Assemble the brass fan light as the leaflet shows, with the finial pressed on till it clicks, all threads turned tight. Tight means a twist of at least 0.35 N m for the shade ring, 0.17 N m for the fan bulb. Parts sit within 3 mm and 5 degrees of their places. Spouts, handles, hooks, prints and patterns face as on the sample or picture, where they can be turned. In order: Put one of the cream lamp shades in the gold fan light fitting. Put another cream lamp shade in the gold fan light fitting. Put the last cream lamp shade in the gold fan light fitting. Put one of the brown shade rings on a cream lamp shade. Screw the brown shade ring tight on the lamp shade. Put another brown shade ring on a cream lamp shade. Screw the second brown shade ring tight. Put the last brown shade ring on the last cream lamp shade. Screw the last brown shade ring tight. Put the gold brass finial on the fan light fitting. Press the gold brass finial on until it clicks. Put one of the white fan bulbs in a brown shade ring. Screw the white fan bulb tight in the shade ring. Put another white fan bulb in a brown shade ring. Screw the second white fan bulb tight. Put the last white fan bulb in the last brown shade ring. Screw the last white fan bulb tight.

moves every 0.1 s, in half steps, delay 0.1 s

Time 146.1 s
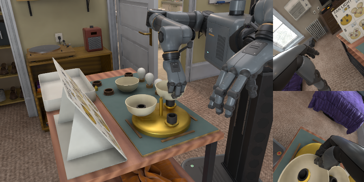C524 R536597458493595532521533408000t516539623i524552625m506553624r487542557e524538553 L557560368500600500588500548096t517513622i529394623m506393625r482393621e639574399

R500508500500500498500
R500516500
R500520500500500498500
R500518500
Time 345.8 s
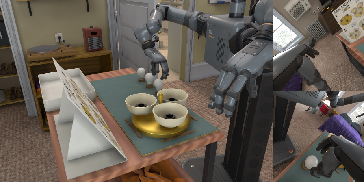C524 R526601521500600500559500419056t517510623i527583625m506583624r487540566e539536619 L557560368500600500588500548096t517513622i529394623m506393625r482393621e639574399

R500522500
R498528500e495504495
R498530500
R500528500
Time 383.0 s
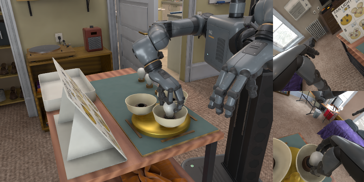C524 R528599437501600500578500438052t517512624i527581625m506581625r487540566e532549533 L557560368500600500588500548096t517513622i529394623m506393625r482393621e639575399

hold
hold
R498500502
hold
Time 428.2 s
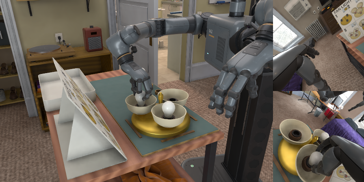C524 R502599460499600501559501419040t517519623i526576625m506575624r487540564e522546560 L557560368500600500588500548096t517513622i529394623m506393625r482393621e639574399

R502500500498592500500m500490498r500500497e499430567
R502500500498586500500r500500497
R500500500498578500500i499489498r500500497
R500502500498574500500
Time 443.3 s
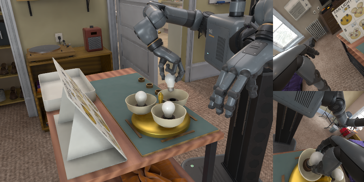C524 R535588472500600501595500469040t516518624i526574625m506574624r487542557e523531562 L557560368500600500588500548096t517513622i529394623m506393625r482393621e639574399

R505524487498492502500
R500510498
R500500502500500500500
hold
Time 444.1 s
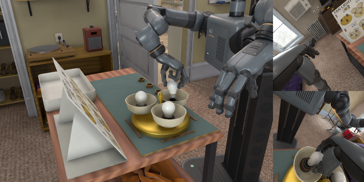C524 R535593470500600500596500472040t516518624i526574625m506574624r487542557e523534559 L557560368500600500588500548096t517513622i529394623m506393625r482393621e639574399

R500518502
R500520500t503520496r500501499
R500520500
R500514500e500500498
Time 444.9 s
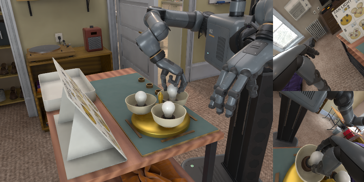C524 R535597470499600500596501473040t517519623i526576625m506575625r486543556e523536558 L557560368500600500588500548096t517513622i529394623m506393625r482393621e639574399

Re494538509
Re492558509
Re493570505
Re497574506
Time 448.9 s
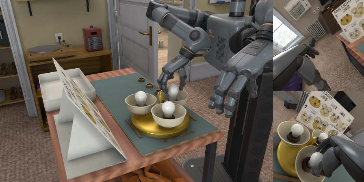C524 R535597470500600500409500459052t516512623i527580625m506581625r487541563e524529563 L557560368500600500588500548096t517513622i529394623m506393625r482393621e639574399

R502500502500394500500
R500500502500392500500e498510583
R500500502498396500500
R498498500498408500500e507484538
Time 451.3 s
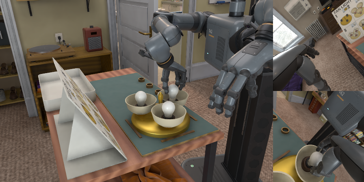C524 R535597470500600500580500561052t517513623i527580625m506582625r487541567e530539537 L557560368500600500588500548096t517513622i529394623m506393625r482393621e639574399

R500500500e498514502
Rt500501500i500499500m500499499e495534505
Rt500506500i499494500m500493499
R498500502500502500500t500512500i499488500m500488500e497520506
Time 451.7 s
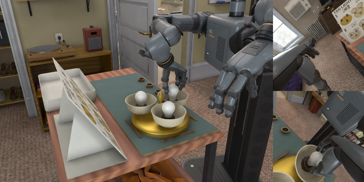C524 R535597470500600500580500561048t517514623i526579625m506579624r487541567e530543537 L557560368500600500588500548096t517513622i529394623m506393625r482393621e639574399

R498500500500506500500t500512500i499489500m500488500e497516504
R500500500500508500500t500502500i500499500m500500499
R498502500500522500500t501509498i500497499m500498498r500500497
R498502500500542500500t502517496i500494498m500495497
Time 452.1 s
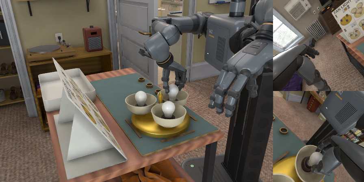C524 R535597470500600500584500554041t517518624i526576625m506576624r487541566e529546539 L557559368500600500588500548096t517513622i529394623m506393625r482393621e639574399

R498502500500566500500i499492498r500500497
R500500500500590500500t501517497i499488498m500490498r500500497e473500576
R500500502498604500500r500500497
R500500500498608500500r500500497e474488601
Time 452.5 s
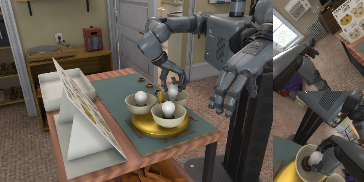C524 R535597470499600500600501495039t517519623i526575625m506575624r487541562e523546553 L557559368500600500588500548096t517513622i529394623m506393625r482393621e639574399

R500502500498608498500r500500497
R498502500498608500500e492464594
R498500500498602500500t501518496r500501497
R498502500500596500500e510432561
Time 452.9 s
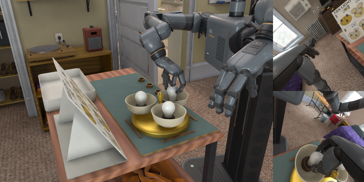C524 R535597470499600500567501426039t517519623i526575625m506575624r487541558e521539573 L557559369500600500588500548096t517513622i529394623m506393625r482393621e639574399

R498502500500590500500
R498500500498578500500r500501499
R498500500498568500500e525424507
R498500500500566500500e524434494
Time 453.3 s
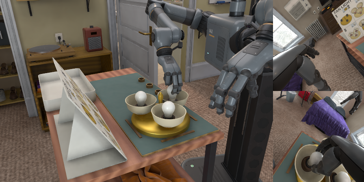C524 R535597470499600501514501401039t517519623i526575625m506574624r486542556e526522579 L557559368500600500588500548096t517513622i529394623m506393625r482393621e639574399

R500502500500568500500
R500502498498572500500
R498500500498578500500
R498502500498590500500e495510462
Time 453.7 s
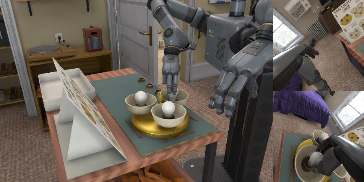C524 R535597470500600501463501407039t516519623i526575625m506574624r486542556e526520577 L557559368500600500588500548096t517513622i529394623m506393625r482393621e639574399

R498502498498602500500
R498500498500608500500e506492416
R498502498500610498500
R498502498500610500500e520496400
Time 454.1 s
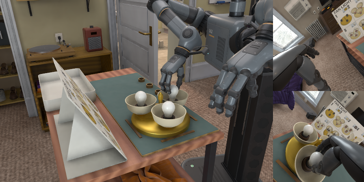C524 R535597470500600500409500460039t516518623i526574625m506574624r486542556e527520561 L557559368500600500588500548096t517513622i529394623m506393625r482393621e639574399

R498500500500606500500
R500500500502582500500
R500500500502554500500t503520496i499492498m500493498
R500500500500528500500
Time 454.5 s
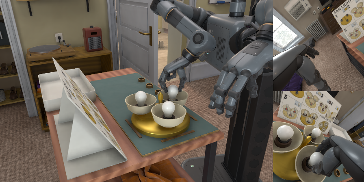C524 R535597470499600500402499518039t515518623i526574625m506574624r486542556e531521547 L557560368500600500588500548096t517513622i529394623m506393625r482393621e639574399

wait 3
Rt502510499i500496499m500496499
Rt499500500i500499500m500499500
Rt500499500i500501500m500501500
R500502500500496500500t500499500i500502500m500502500
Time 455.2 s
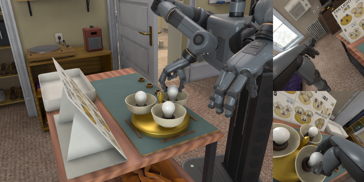C524 R535597470499600500403500523042t515516623i526575625m506575625r486542556e531521546 L557559368500600500588500548096t517513622i529394623m506393625r482393621e639574399

R500502500500492500500t500499500i500502500m500502500
R500502500500484500500t500498500i500503500m500503500e498492510
R500500500500462500500t501495500i500504500m500505500r500499504
R500500502500436500500i500504500m500504500r500498506
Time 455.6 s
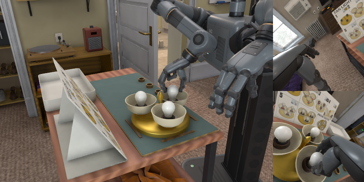C524 R535597470500600500400500508048t516514623i526578625m506579625r487542557e530520549 L557560368500600500588500548096t517513622i529394623m506393625r482393621e639574399

R502500502500414500500t501498500r500498507e481496574
R502500502500400500500r500499506
R500500502500394500500e483506595
R500500502500394500500r500500502
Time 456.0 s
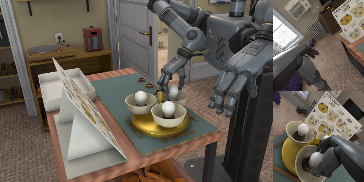C524 R535598470500600501419500442052t516512623i527581624m506581625r487540565e526520566 L557559368500600500588500548096t517513622i529394623m506393625r482393621e639574399

R500498500500394500500r500500501
R502500500500398500500e506490554
R500500502498412500500e517464526
R498498500498430498500
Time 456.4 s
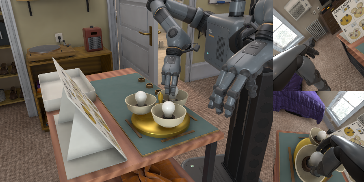C524 R536598470499600501478501402052t516512623i527581624m506581625r487540566e527518577 L556560368500600500588500548096t517513622i529394623m506393625r482393621e639574399

R496496499500438498500
R498498498500440500500e492516498
R500498498498438502500e472568509
R500502502500436500500
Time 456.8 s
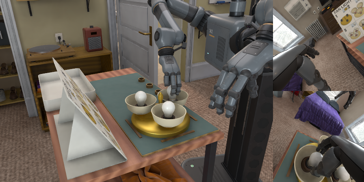C524 R535598470499600500523500403052t516512623i527581624m506581625r487540566e526521577 L557560368500600500588500548096t517513622i529394623m506393625r482393621e639574399

R499500504500432500500
R500500500500418500500
R500500498502404500500e485574440
R500500498502396500500
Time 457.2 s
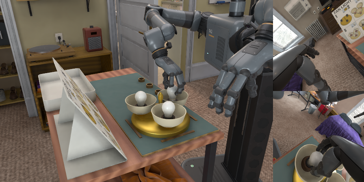C524 R535598470500600500573500432052t516512623i527581624m506581625r487540566e521538571 L557559368500600500588500548096t517513622i529394623m506393625r482393621e639574399

R500500500500394500500e504538405
R500502500500394500500
R500500500502394502500
R500500500501394504500e530502400
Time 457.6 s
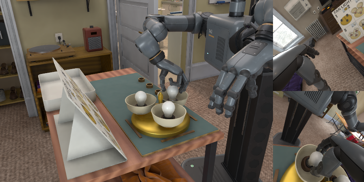C524 R535598470501600499600499504052t516512623i527581624m506581625r487540566e524546551 L557560368500600500588500548096t517513622i529394623m506393625r482393621e639574399

R500500500501398504500e537468414
R500502500502422502500e533458433
R498500500502450502500e525466456
R498500502502474502500
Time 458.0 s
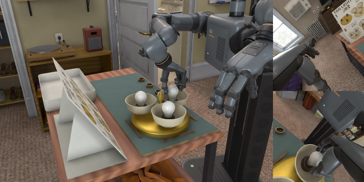C524 R535597470501600500582499558052t516512623i527581624m506581625r487540566e530539537 L557560368500600500588500548096t517513622i529394623m506393625r482393621e639574399

hold
hold
hold
hold
Re497514504
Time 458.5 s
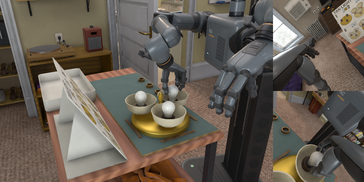C524 R535598470500600500579499561052t516512623i527581624m506581625r487540566e531539537 L557560368500600500588500548096t517513622i529394623m506393625r482393621e639574399

Re495528505
Rt500504500i500497500m500497500e495530503
R500500500500502502500t500509500i499491500m500491500e497524507
R500500500500504502500t500512500i499488500m500488500e497518506
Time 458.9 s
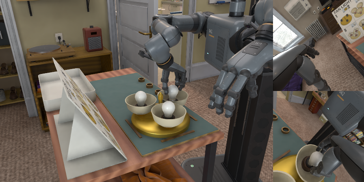C524 R535598470500600500579500561049t516514623i526579625m506579625r487540566e530544537 L557559368500600500588500548096t517513622i529394623m506393625r482393621e639574399

R500500500500508500500t500504500i500499500m500496500
R498500500500514500500t501504500i500499500m500500499
R498500500500530500500t502512498i500496499m500497498r500500497
R500500500500552500500t502517496i499491498m500492497
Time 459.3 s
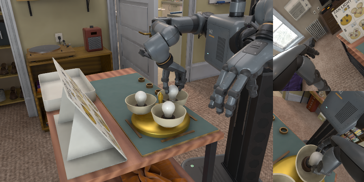C524 R535597470499600500584500554042t516518624i526577625m506576625r487540566e528546540 L557560368500600500588500548096t517513622i529394623m506393625r482393621e639574399

R500502502498578500500r500500497e472504562
R500500502498598500500t501517496i499488498m500489497r500500497
R500500500498608498500m500490498r500500497e471492596
R500500500498610498500r500500497
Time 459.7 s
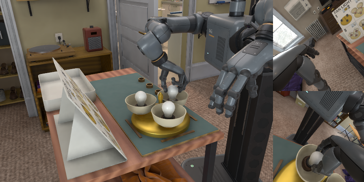C524 R535598470499600500600501496039t517519623i526576624m506575624r487540562e522546556 L557559368500600500588500548096t517513622i529394623m506393625r482393621e639574399

R500500500498608500500t501518497r500500497
R500500500498606500500e496460591
R498500500498600500500
R498502500500594500500r500501499e514424552
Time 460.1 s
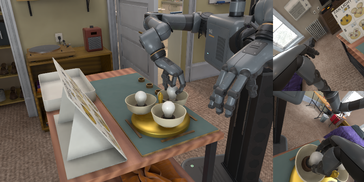C524 R535598470499600500567501426039t517519623i526575625m506574624r487540559e521538575 L557559369500600500588500548096t517513622i529394623m506393625r482393621e639574399

R498500500500584500500
R498500500498572500500
R498500498498566500500i499490498r500501499e522432502
R498500500498568498500
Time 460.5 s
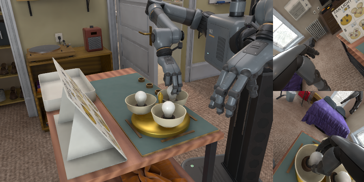C524 R535598470499600501514501401039t517519624i526575625m506574624r487541558e526522579 L557559368500600500588500548096t517513622i529394623m506393625r482393621e639574399

R500500500500572500500
R500500498498576500500
R498500498498586500500e493514472
R498500498498598500500
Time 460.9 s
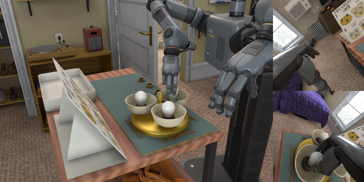C524 R535598470500600501461501408039t516519624i526575624m506574624r487542557e525522576 L557560368500600500588500548096t517513622i529394623m506393625r482393621e639574399

R498500498498606500500e503496423
R498500498498610500500
R498500498500610500500e517492401
R498500498500608500500
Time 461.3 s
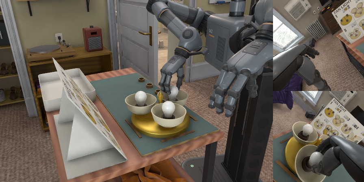C524 R535598470500600500408500462039t516518624i526574624m506574624r487542557e527521559 L557559368500600500588500548096t517513622i529394623m506393625r482393621e639574399

R498500500502592500500
R498500500502566500500
R498500500500538500500
hold
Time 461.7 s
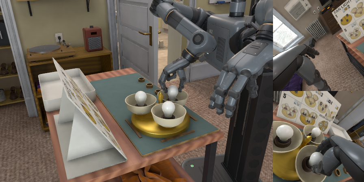C524 R535598470500600500402500519039t515518624i526574624m506574624r487542557e530523546 L557560368500600500588500548096t517513622i529394623m506393625r482393621e639574399

hold
Rt504520496m500492498r500501499
Rt503519496i499492499m500493498
Rt501509499i500496500m500496499
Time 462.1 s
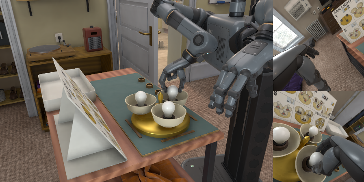C524 R535598470499600500403499523039t515518624i526574624m506574625r486543556e530523546 L557559368500600500588500548096t517513622i529394623m506393625r482393621e639574399

R498502500t499500500i500500499m500499500r500499501
Rt500499500i500501500m500501500
R500502500500498498500t500499500i500502500m500502500
R500502500500494498500t500499500i500503500m500503500
R500502500500490500500t500498500i500503500m500504500
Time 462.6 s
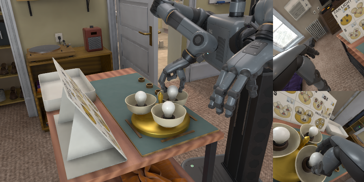C524 R535598470500600500402500522044t515515624i526576624m506576625r487542557e530523547 L557560368500600500588500548096t517513622i529394623m506393625r482393621e639574399

R502502500500470500500t501495500i500504500m500505500r500499504e497490518
R502500500500446500500t502496500r500499505
R500498500500422500500t502498500i500502500r500499506
R500500502500406500500t501501500r500499505e482496584
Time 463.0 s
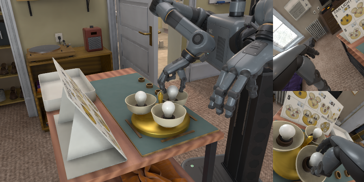C524 R535598470500600500400500493052t516511624i527580624m506581625r487541561e528522555 L557560368500600500588500548096t517513622i529394623m506393625r482393621e639574399

R500500502500396500500i500501500r500500504
R502500502500394500500e487508595
R502500502498394500500
R500500500498394500500r500500501e501498567
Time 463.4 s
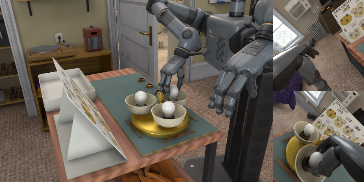C524 R535598470500600501433501426052t517512624i527581624m506581625r487540566e525523573 L557560368500600500588500548096t517513622i529394623m506393625r482393621e639574399

R498498500500406500500
R498498500500424500500e516460511
R498498500498436498500
R498498500498440500500
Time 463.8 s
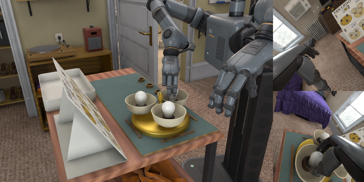C524 R535599470499600501491501400052t517512624i527581624m506581625r487540567e528517577 L557560368500600500588500548096t517513622i529394623m506393625r482393621e639574399

R498498500500438502500e483542503
R500500500500436500500
R500500502500434498500
R500500500500424500500
